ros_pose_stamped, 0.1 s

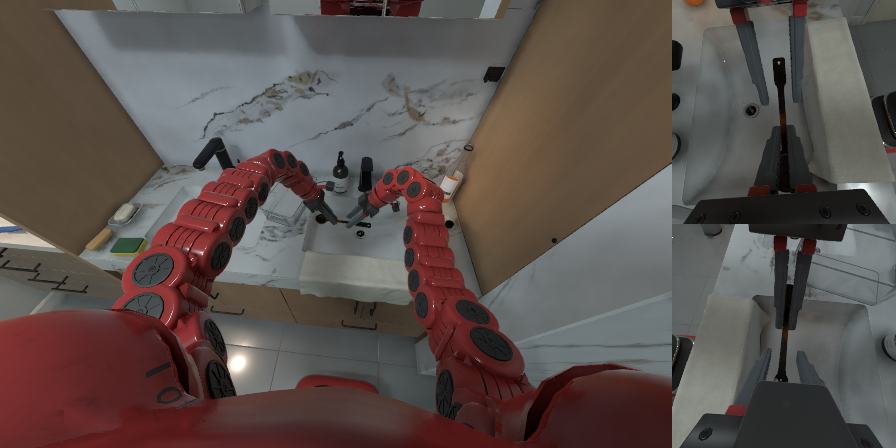R 683 12 99, 0 57 -82, 100 0 -1, 36. L 682 70 97, 0 -51 -86, -100 0 0, 8. Camera 161 8 738, 62 6 -79, 10 -99 0
right_pose: {position: {x: 0.6826, y: 0.0122, z: 0.0991}, orientation: {x: -0.677, y: -0.674, z: -0.207, w: 0.211}}
right_gripper: {position: 0.0364}
left_pose: {position: {x: 0.6817, y: 0.0704, z: 0.0971}, orientation: {x: 0.680, y: -0.683, z: 0.187, w: 0.189}}
left_gripper: {position: 0.0084}

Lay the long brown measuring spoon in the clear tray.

right_pose: {position: {x: 0.6829, y: -0.0198, z: 0.1228}, orientation: {x: -0.677, y: -0.673, z: -0.208, w: 0.211}}
left_pose: {position: {x: 0.6875, y: 0.0754, z: 0.0995}, orientation: {x: 0.688, y: -0.673, z: 0.193, w: 0.189}}
left_gripper: {position: 0.0000}
